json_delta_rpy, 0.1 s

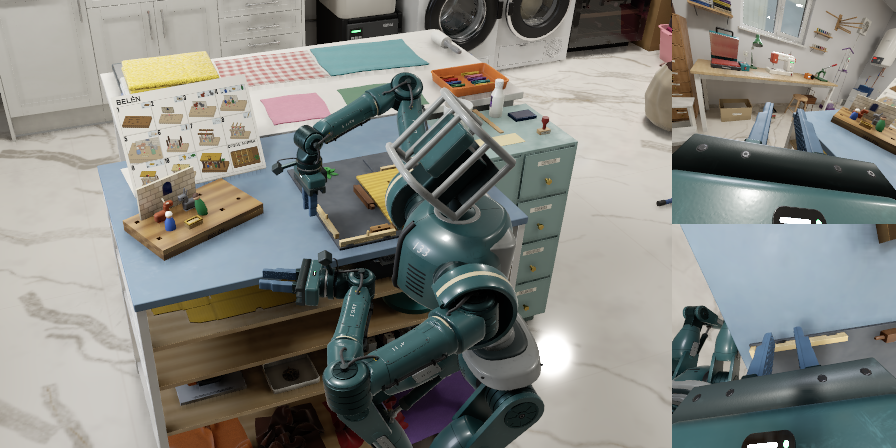R 310 -389 97, 0 -1 -100, 27 -96 1, 28. L 455 13 177, 97 -26 0, -26 -97 -1, 30. Base. Camera 514 1383 1225, -13 -82 -55, -99 15 0

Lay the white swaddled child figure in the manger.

{"base": {"forward": -30.0, "left": -3.2, "turn_left": 0.0}}
